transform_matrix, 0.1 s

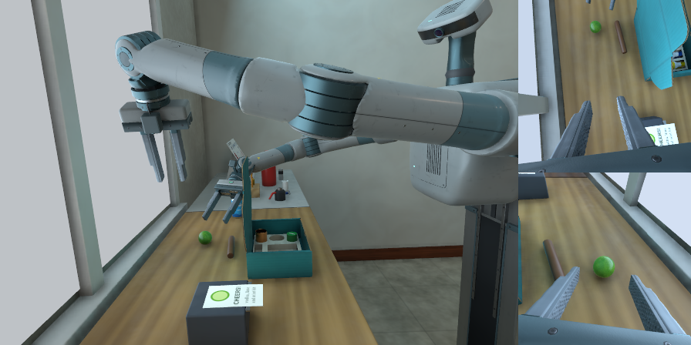R 763 -210 893, 39 72 -57, 88 -47 1, 79. L 785 172 1126, 0 -37 -93, -100 0 0, 40. Base. Camera 571 853 1248, 3 -98 -18, -100 -2 -5
right matrix: 0.264 0.882 0.390 0.763 0.505 -0.471 0.723 -0.210 0.822 0.006 -0.570 0.893; gripper: 0.079
left matrix: -0.001 -1.000 0.000 0.785 -0.927 0.001 -0.374 0.172 0.374 -0.001 -0.927 1.126; gripper: 0.040
base: 0.000 0.000 0.000

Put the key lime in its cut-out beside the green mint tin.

right matrix: 0.265 0.882 0.391 0.766 0.505 -0.472 0.723 -0.204 0.822 0.006 -0.570 0.889
left matrix: -0.001 -1.000 0.000 0.786 -0.927 0.001 -0.374 0.172 0.374 0.000 -0.927 1.126
